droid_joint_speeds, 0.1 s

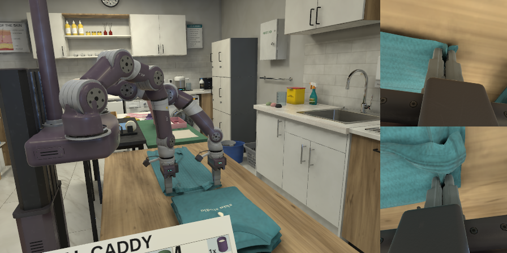R joints -40 55 41 75 0 9 40, 337 43 821, 0 0 -100, 0 -100 0, 6. L joints -16 93 -6 53 0 39 16, 561 41 822, 1 -1 -100, -1 -100 1, 7. Torso joints 843. Base. Camera 140 -1013 1346, 27 94 -22, 96 -29 -4

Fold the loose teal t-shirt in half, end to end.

[-0.02, -0.22, -0.03, 0.14, 0.13, 0.14, -0.10, 0.96, 0.04, -0.29, 0.06, 0.30, 0.00, -0.06, -0.04, 0.92, 0.002, 0.000, 0.000, 0.00]
